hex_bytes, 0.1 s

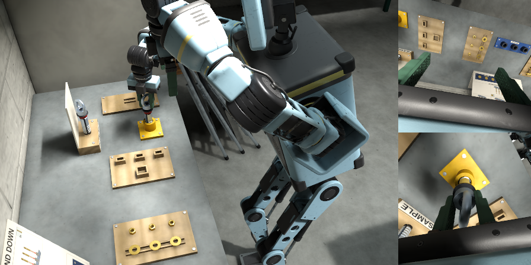R -226 976 1269, 0 100 0, 97 1 -24, 32. L -93 595 880, 0 100 1, 22 1 -98, 110. Base. Camera 1109, -2 66 75, 100 3 0

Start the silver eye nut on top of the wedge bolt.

800800800800800800FFF800800800800800800000800800800
